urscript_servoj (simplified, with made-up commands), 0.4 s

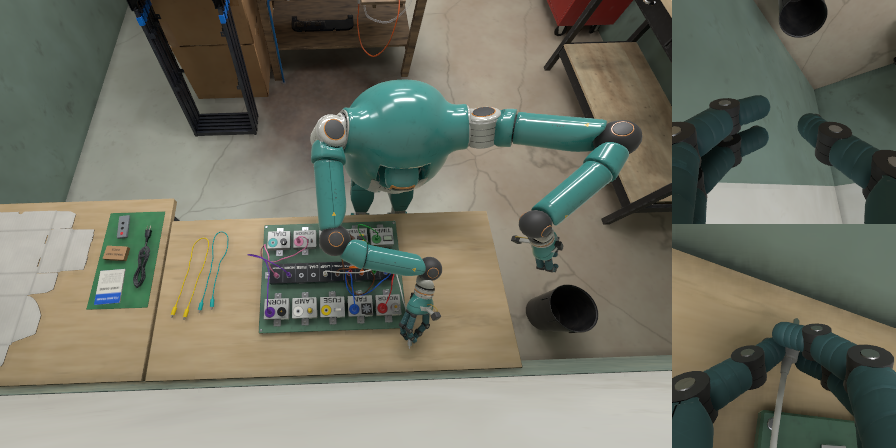R joints 93 23 -78 82 22 -88 155, 648 6 874, 79 -19 -58, 10 -89 44, 0, tips 0 -8 144, 12 1 144, -12 15 147. L joints 135 89 -115 124 75 -98 26, 448 421 1018, 19 61 -77, -87 46 15, 18, tips 0 18 145, 12 -17 146, -12 -18 147. Torso joints 436. Base. Camera 690 -234 1951, -38 1 -93, 3 100 -1
right: servoj([1.6222, 0.3964, -1.3540, 1.4272, 0.3766, -1.5289, 2.7084])
right: rq_move(255)
right: set_thumb([0.000, -0.008, 0.144])
right: set_index([0.012, 0.001, 0.144])
right: set_middle([-0.012, 0.015, 0.147])
left: servoj([2.3579, 1.5483, -2.0091, 2.1602, 1.3137, -1.7048, 0.4505])
left: rq_move(218)
left: set_thumb([0.000, 0.018, 0.145])
left: set_index([0.012, -0.017, 0.146])
left: set_middle([-0.012, -0.018, 0.147])
set_torso([0.436])
set_base([0.000, 0.000, 0.0000])

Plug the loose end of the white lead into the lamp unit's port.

right: servoj([1.6297, 0.4047, -1.3431, 1.4589, 0.3845, -1.5573, 2.7059])
right: set_thumb([0.000, -0.002, 0.141])
right: set_index([0.012, -0.001, 0.143])
right: set_middle([-0.012, 0.003, 0.143])
left: set_index([0.012, -0.017, 0.147])
set_base([0.000, 0.000, -0.0004])
